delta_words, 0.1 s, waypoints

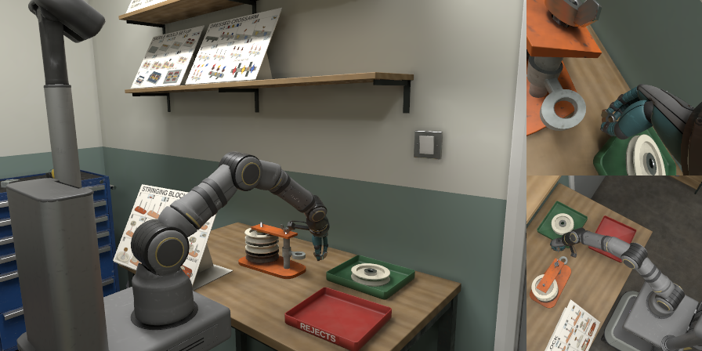R 175 511 1287, 0 100 0, 41 0 91, 14, tips 13 25 104, 19 50 106, 3 52 105. Base. Camera 574, 0 18 98, 100 2 0

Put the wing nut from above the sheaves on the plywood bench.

R right 3 down 38 near 2 ccw 1 close 12t501515495i499491497m500496498 B500500500
